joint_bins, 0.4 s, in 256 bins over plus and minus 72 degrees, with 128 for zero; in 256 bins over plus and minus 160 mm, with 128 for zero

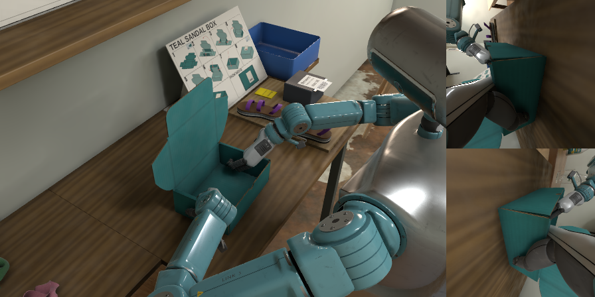R joints 55 38 -66 105 46 -45 -56, 546 -82 34, 77 -2 -64, -14 97 -19, 7, tips 15 43 124, 21 66 124, 4 64 125. L joints 57 51 -77 120 21 -46 -14, 504 149 34, 72 20 -67, -19 98 9, 5, tips 13 -35 122, 20 -56 123, 5 -55 124. Torso joints 340. Base. Camera -76 663 853, 53 -58 -62, -74 -67 -1

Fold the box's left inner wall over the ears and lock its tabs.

128 128 128 128 128 128 128 0 128 128 128 128 128 128 128 128 128 129 127 127 128 129 125 127 0 128 128 128 128 128 128 128 128 128 128 128 128 128
